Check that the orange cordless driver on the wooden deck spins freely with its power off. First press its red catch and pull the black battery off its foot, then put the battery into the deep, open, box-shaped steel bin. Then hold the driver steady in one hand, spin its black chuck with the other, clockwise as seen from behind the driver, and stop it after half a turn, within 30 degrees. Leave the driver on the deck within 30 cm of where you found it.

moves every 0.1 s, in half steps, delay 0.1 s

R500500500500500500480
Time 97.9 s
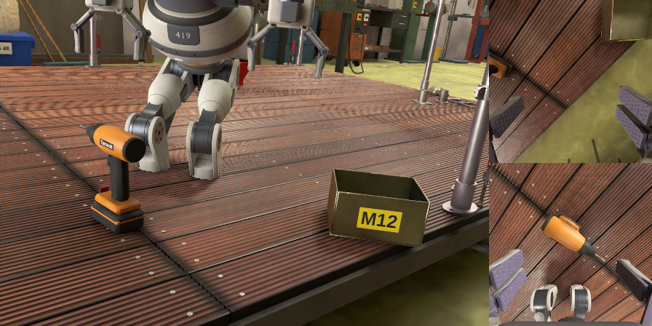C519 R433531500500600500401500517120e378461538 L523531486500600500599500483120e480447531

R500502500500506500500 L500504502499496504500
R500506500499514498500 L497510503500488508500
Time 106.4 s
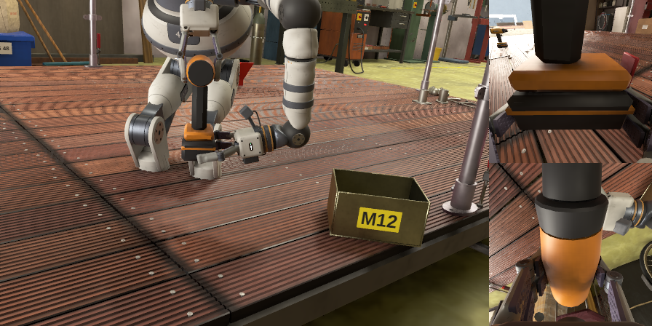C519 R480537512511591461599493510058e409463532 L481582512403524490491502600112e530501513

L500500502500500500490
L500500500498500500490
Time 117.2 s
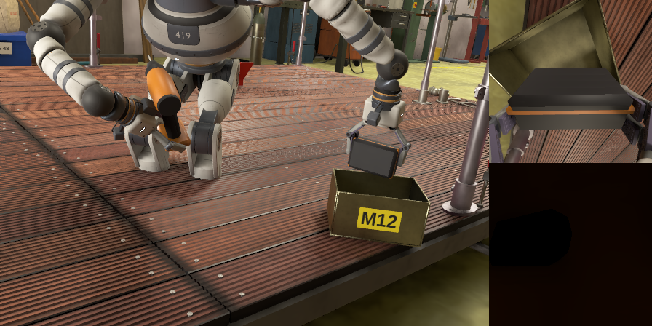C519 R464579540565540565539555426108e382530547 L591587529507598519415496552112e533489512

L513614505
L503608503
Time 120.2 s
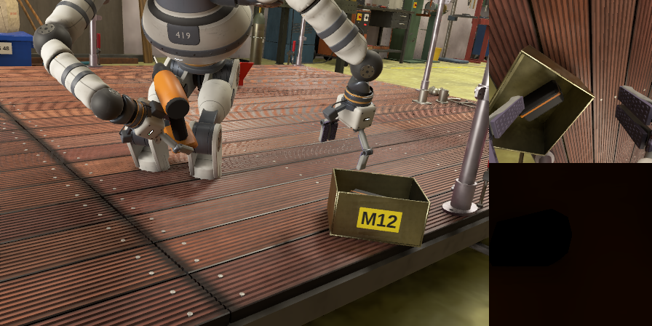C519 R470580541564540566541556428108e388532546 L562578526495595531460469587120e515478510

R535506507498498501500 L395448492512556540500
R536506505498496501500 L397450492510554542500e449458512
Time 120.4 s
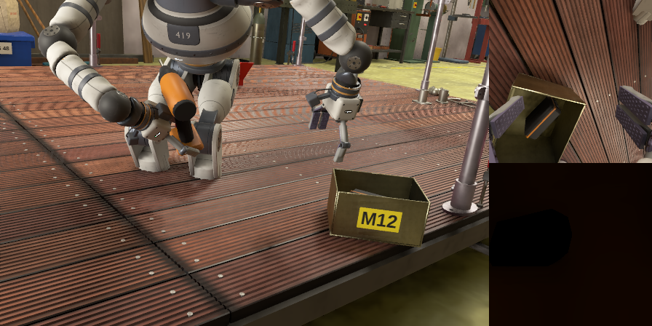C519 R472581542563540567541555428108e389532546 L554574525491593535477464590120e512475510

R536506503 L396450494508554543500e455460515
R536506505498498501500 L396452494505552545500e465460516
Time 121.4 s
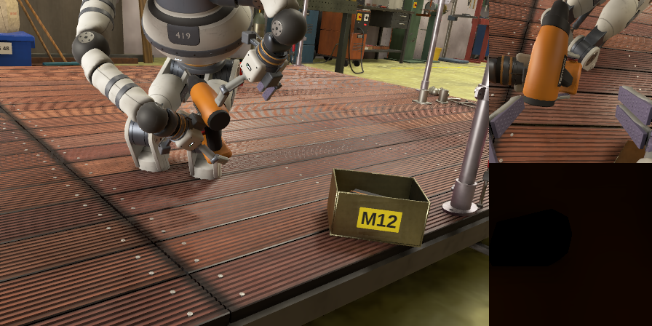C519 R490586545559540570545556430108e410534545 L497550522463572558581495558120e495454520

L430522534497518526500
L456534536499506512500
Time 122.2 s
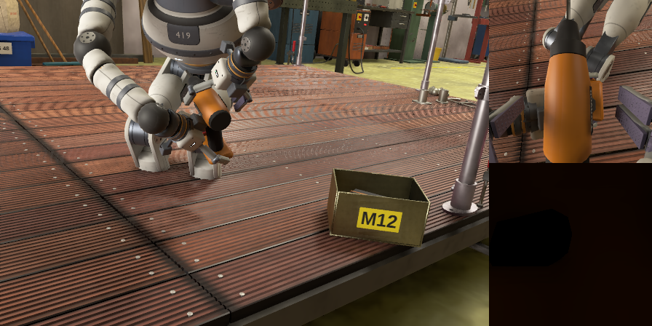C519 R490586545559540570546555430108e410534545 L485557530459568560586506551120e492457519

hold
L500500500500500500460
L500500500500500500460
L500500500500500500460
hold
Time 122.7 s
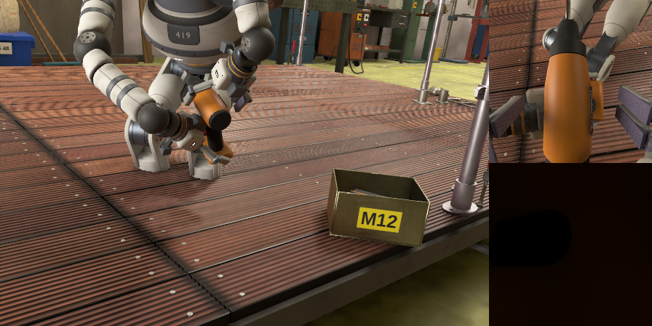C519 R490586545559540570546555430108e411534545 L485557530459568560586506551120e492457519

hold
L500500500500500500460
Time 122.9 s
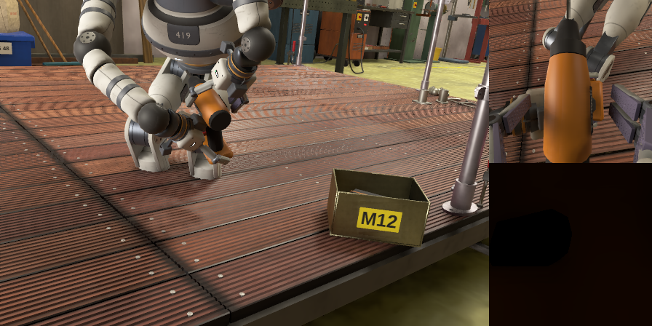C519 R490586545559540570546555430108e411534545 L485557530459568560586506551082e492457519

L500500500500500500460
L500498500500500500460
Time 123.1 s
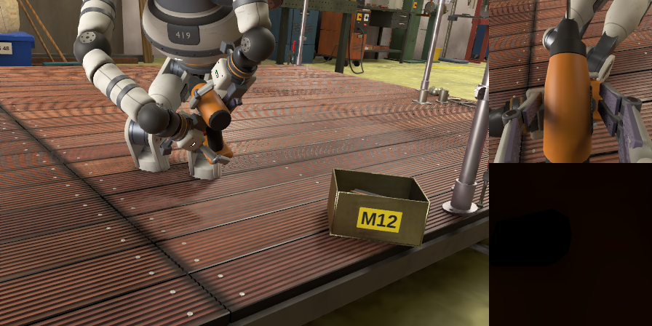C519 R490586545559540570546555430108e411534545 L485557530459568560586506551080e492457519

L500498500500500500460
L500500500500500500460
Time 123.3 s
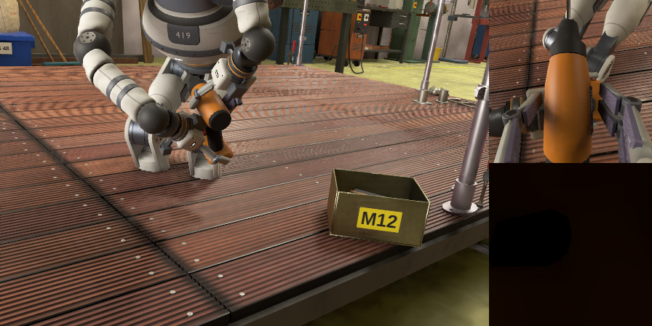C519 R490586545559540570546555430108e411534545 L485557530459568560586506551080e492457519

L500500500500500500460
L501502502500500500460
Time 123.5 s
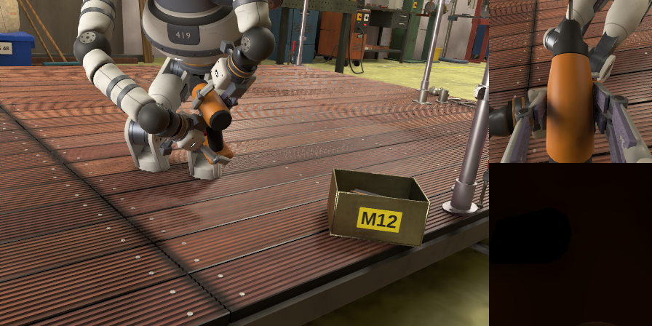C519 R490586545559540570546555430108e411534545 L485557530459568560585506551061e492457519

L501500502500500500490
L501500502500502500490
L500500502500502500490
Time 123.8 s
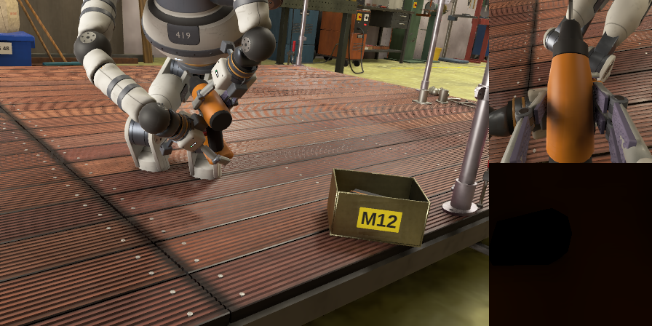C519 R490586545559540570546555430108e411534545 L485557530458568560585506552060e492457519

L500502502
hold
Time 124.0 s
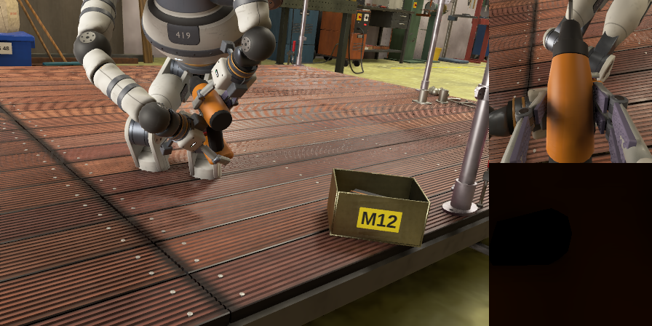C519 R490586545559541570545555430108e410534545 L485557530459568560586507551060e492457519

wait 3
R499494498500500500512
hold
hold
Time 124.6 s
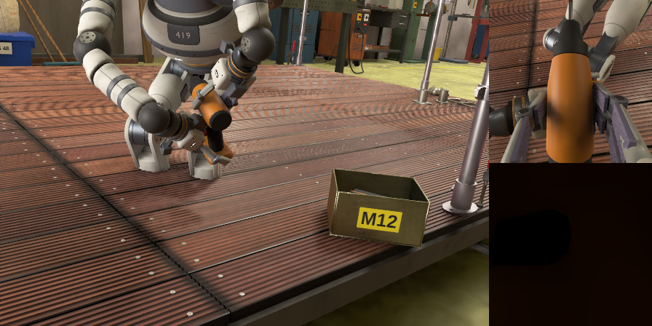C519 R490586545559541570545555430108e410534545 L485557530459568561586506551060e492457519

hold
hold
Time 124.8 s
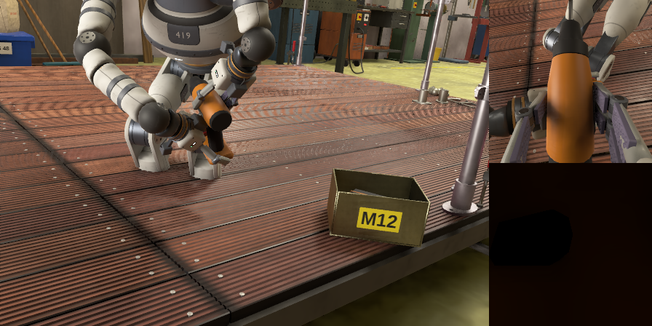C519 R490586545560540570545555430120e410534545 L486558530459569560586507551061e493457519

hold
R499498498
R495498495
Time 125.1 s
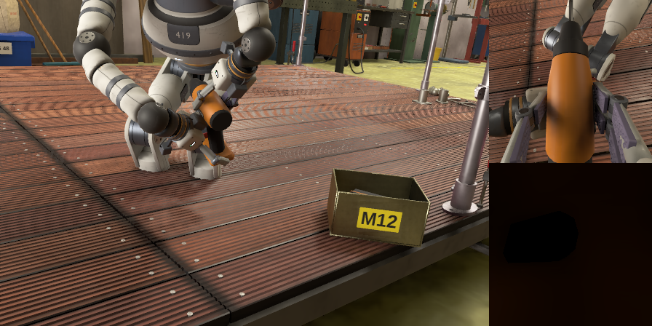C519 R490586545560539570546555430120e410534545 L485558530459569560586507551060e492457519

R486492484
R471486470
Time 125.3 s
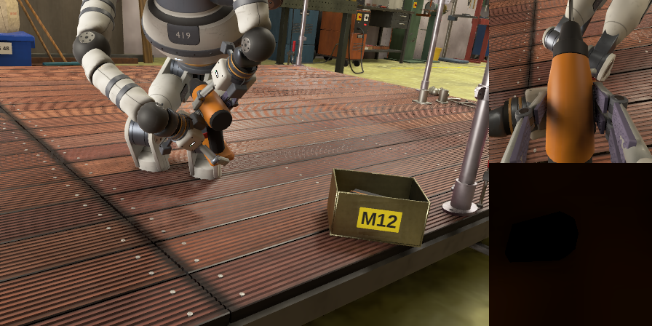C519 R490585544560540570546555430120e409533545 L485558530459569560586507551060e492457519

R449478456494502499500 L497498495502494500500
R427470444487508495500 L491502485499486504500
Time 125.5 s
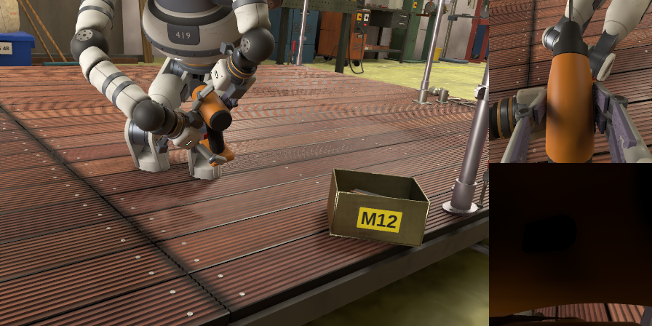C519 R487584541560540570545555430120e409532544 L485558530459569560586507551060e492457519

R415464445478514490500 L480512472496474509500
R416464456469520484500 L469522459494462515500e542516482
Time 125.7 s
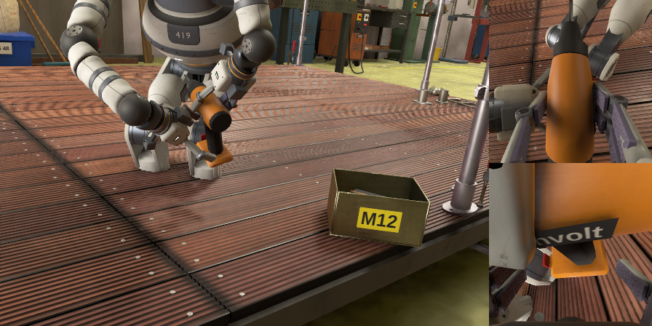C519 R480581536562542566544551426120e401530542 L484559529456569557583508555060e494457519

R418464465461524482500 L465526450491454518500e549524479
R418464467457524483500 L464528446489452518500
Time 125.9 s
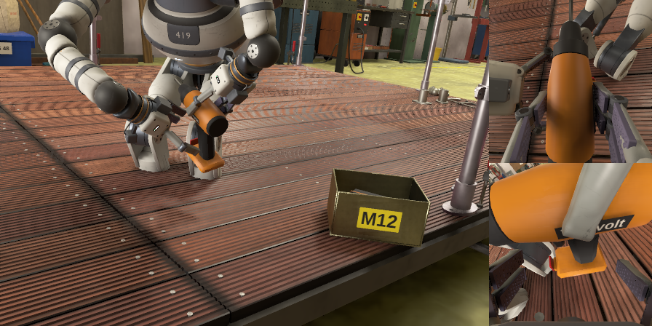C519 R471577531569546556541540418120e387528544 L481562525445568548574514565060e498459516

R418462465456524485500 L464526446492452516500
R418462465456524485500 L464528446491450518500
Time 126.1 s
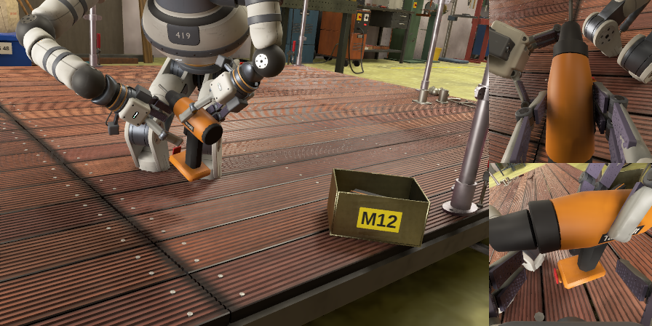C519 R462573527576550542535523409120e372526549 L477565519433566534560523576060e504462514

R417462462454524486500 L466526446491450518500
R415460462451526490500 L466526446491450518500e551548488
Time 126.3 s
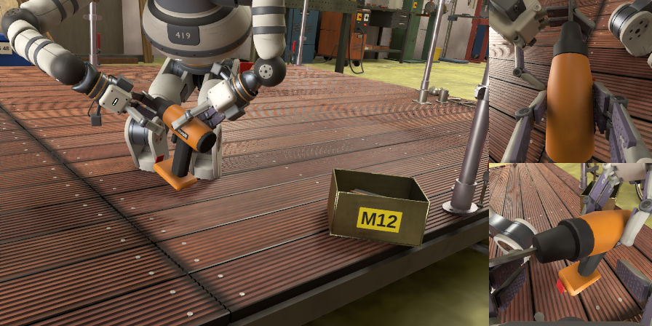C519 R451568522583551522525502403120e356522559 L472570512422561513539531587060e514469512

R415460460450526493500 L470522449492456516500e537552491
R414460457450526495500 L472520456494462517500e529550493
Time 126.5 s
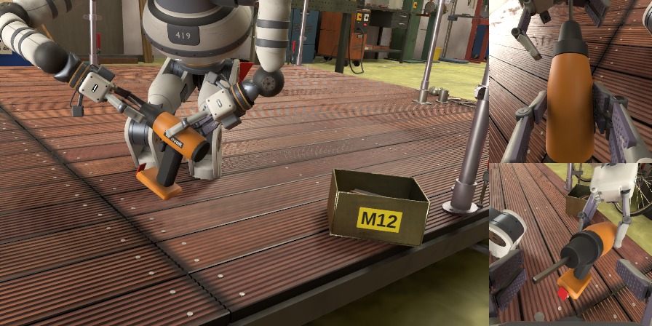C519 R442563518586551505515483403120e348520568 L469573506418557496521537591060e518475511

R427464463455524497500 L481512468495472513500e517536496
R449476475468518498500 L491502485498486508500
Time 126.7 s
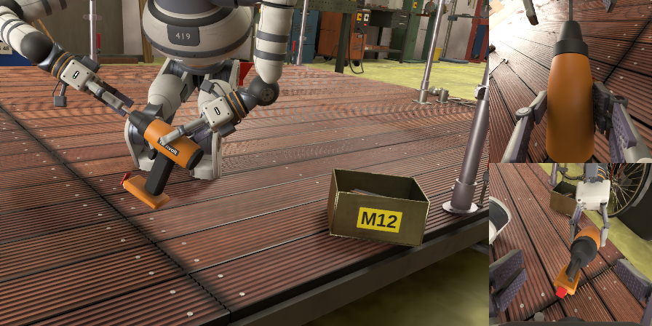C519 R433559513586550487506465406120e343517575 L466576502416552483507540592060e520479510

R470488486482510499500
R489496495
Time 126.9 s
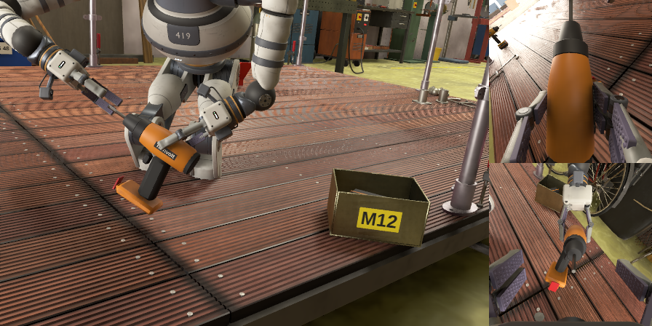C519 R430557511585548479502457410120e342516577 L465577501417552480503540592060e520480510

hold
R500500500500500500500
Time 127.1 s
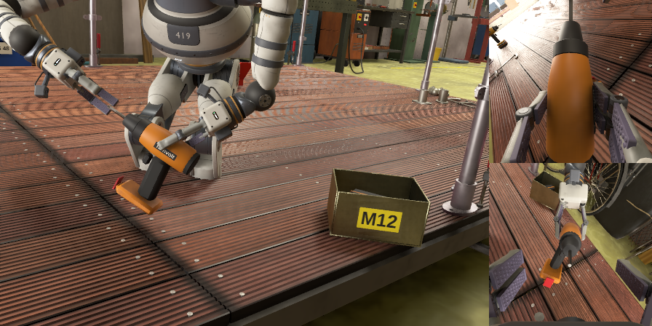C519 R428556511585547476500455411120e341515579 L465577501417552480503540592060e520480510

R500500500
R507504498500500500460
R522514493500500498460
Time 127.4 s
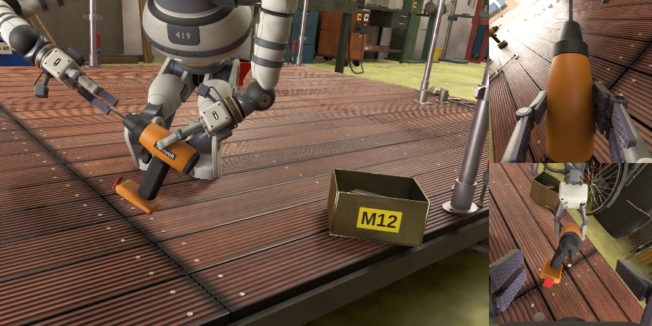C519 R428557510585547476500455411120e342516578 L465577500417552480503540592060e520480510

R540526490500500498460
R555538485501500496460e534540472
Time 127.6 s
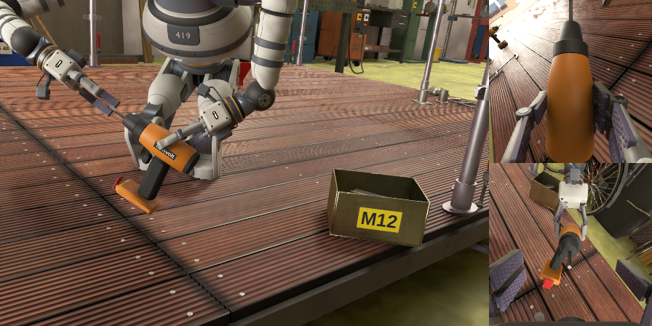C519 R431559509585547476500455411112e344518576 L465576500417552480503540592060e520480510

R555538485501500496460e536540472
R542530488500502498483e530530479
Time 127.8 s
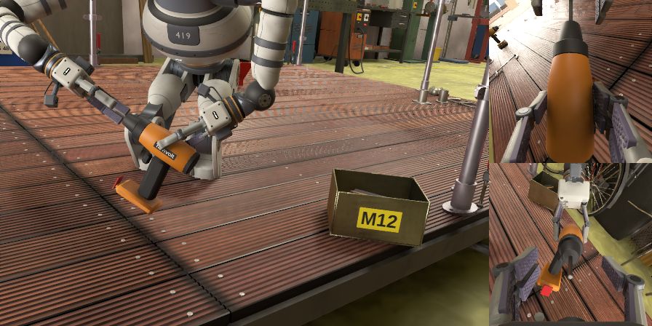C519 R437563508586545477499455411080e348523573 L465576500417552480503540592060e520479510

R525518492e518516488
R513508497e508508494
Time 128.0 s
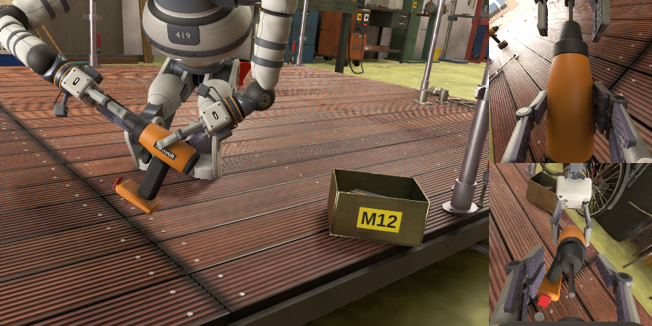C519 R441566507586545476499455411062e350525571 L465576500417551480503540592060e520479510

R504504499500500500500e503502497
hold
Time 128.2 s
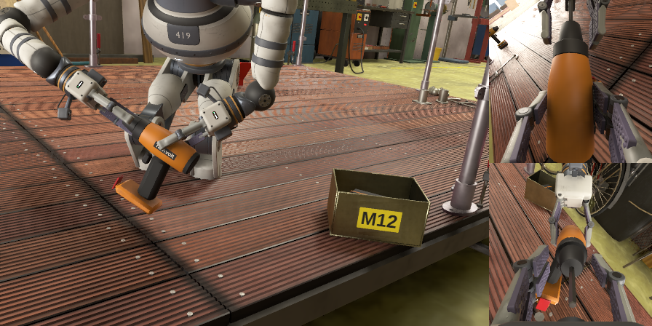C519 R442566506586545476499455411062e351525571 L465577500417551480503540592060e520480510

R500500500
hold
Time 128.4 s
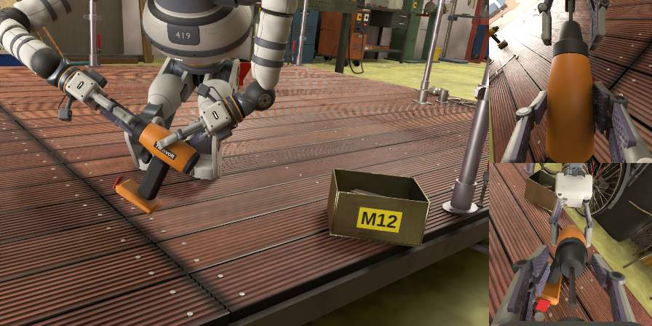C519 R442566506586545476499455411062e351525571 L465576500417551480503540592060e520479510

hold
R500500500500500500460
R500500500500500500460
R500498500500500500460
hold
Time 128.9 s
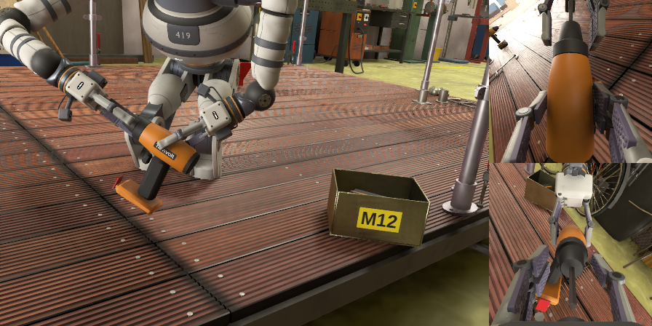C519 R442566506586545476499455411062e351525571 L465577500417551480503540592060e520480510

hold
R500500500500500500460
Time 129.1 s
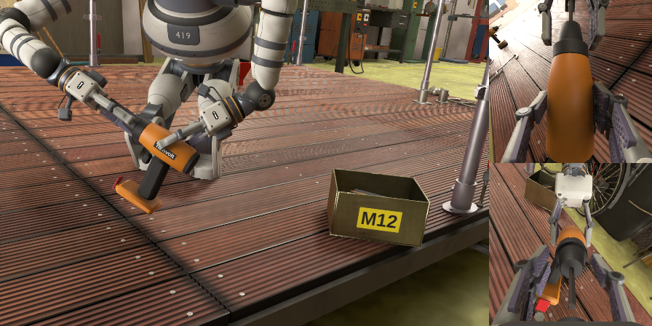C519 R442566506586545476499455411045e351525570 L465576500417551480503540592060e520480510

R501502502500500500464
hold
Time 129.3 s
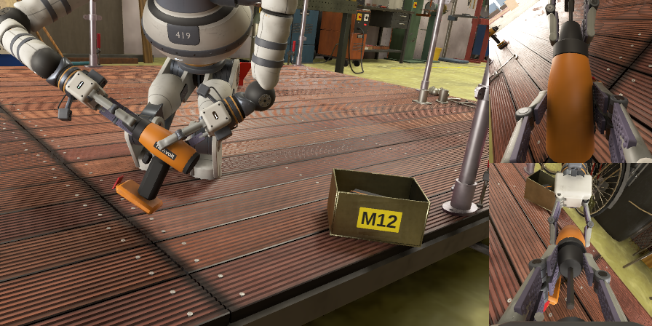C519 R442566506586545476499455411036e351525571 L465577501417552481503540592060e520480510

R501500502489494503500
R500500502473486508500
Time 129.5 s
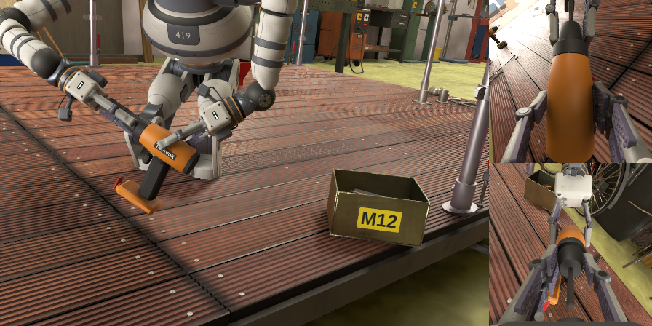C519 R443566506586545476498455411036e351525571 L465577501417552481504540592060e520480510

R500500502451474514500
R502500500429462519500
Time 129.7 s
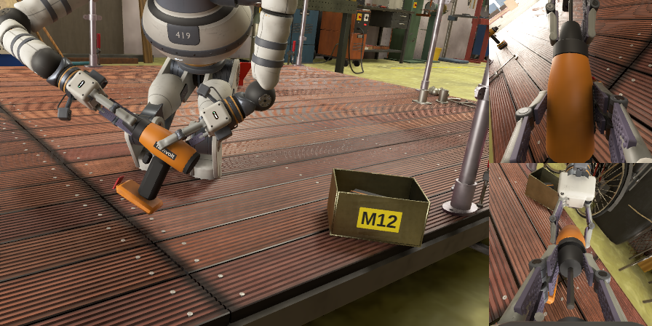C519 R442566506586545476506444418036e351526571 L465577501417552481504540592060e520480510

R502500500413454525500
R501500502407452526500
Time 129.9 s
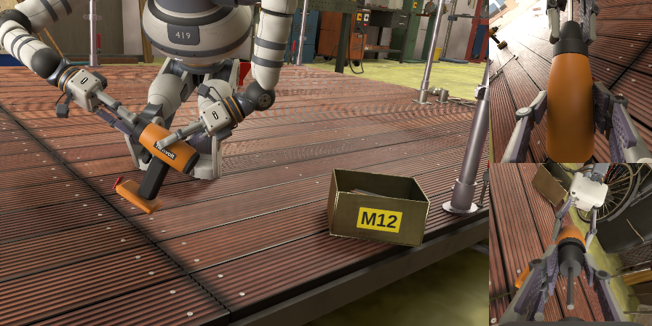C519 R442566506586545476518429432036e351527572 L465577501417552481503540592060e520480510

R500502502407450526500
R500502502406450528500
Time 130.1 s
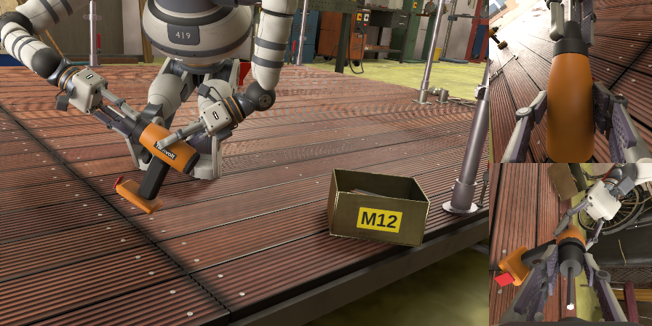C519 R442566506586544475538411473036e352529573 L465577501416551481504540592060e520480510

R501502502406450528500
R501502502406450528500
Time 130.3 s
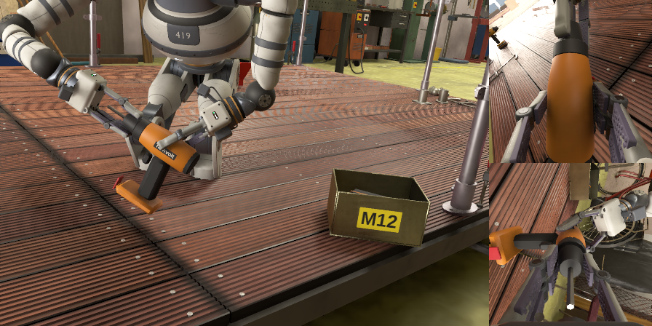C519 R442566506586544476548413512036e353530574 L465577501416551481504540592060e520480510

R501502502406450528500e509516506
R500502502406452528500
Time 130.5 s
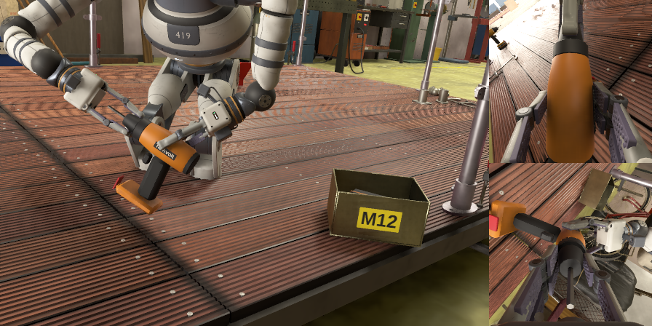C519 R443566506586544476550428548036e353531574 L465577501416551481504540592060e520480510

R500502502404450527500
R500502500404450527500
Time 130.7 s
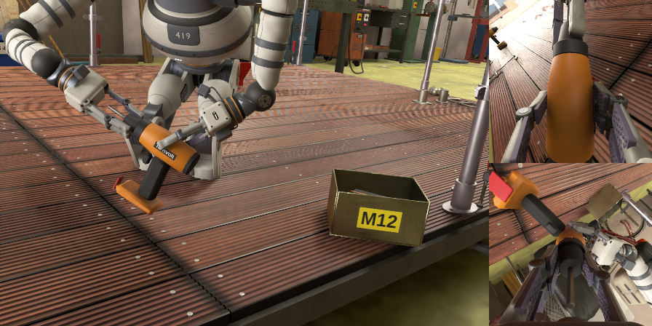C519 R443566506586544476545455577036e354533575 L465577501416551481504540591060e520480510

R500502500406452528500
R500502502411454527500
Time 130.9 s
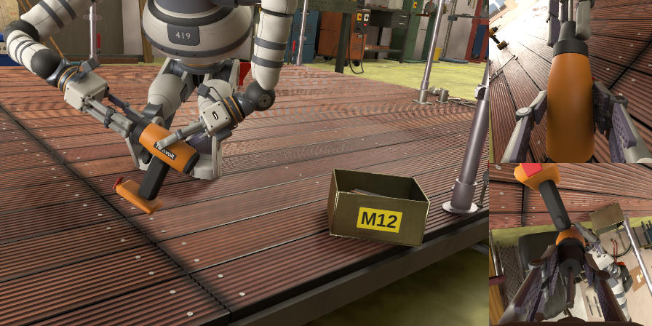C519 R442566506587544476535480591036e354533575 L465577501417552481504540591060e520480510

R500502502422460523500
R501502502440468518500
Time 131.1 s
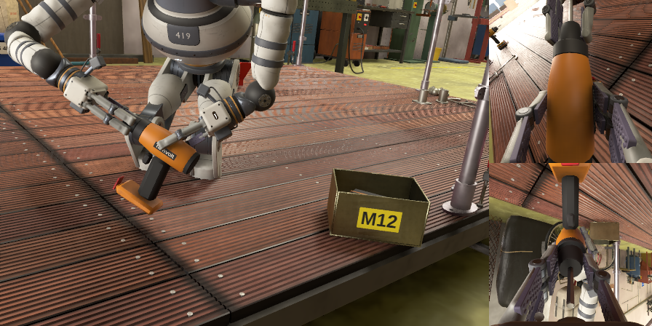C519 R442566506586544476519514597036e355534576 L465577501417552481504540591060e520480510

R502500500460480512500
R500500500482490508500
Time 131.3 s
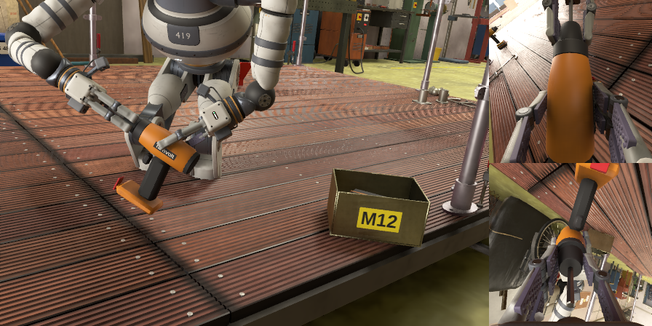C519 R443566506586544476507537593036e355534576 L465577501417552481504540591060e520480510

hold
hold
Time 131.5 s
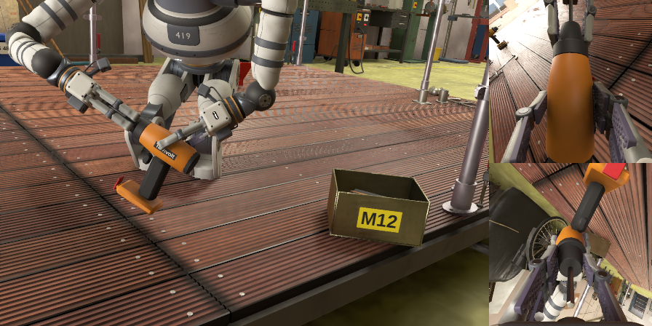C519 R443566506586544476502545589036e355534576 L465577501416551481504540591060e520480510

hold
R500502502500500500536
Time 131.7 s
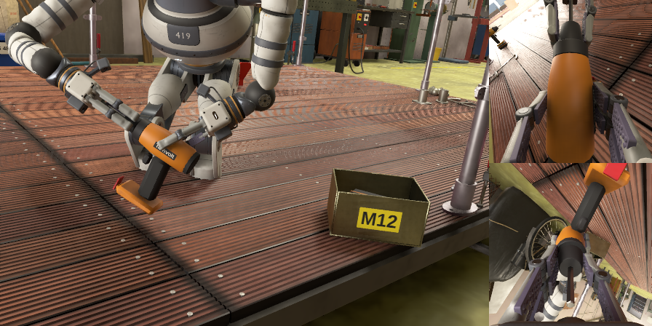C519 R443566506586545476501545589036e355534576 L465577501417552481504540592060e520480510

hold
hold
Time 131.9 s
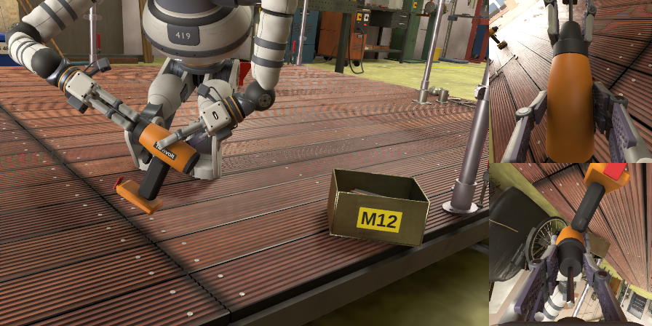C519 R442566506586544476502545589036e355534576 L465577501417552481504540591060e520480510

hold
hold
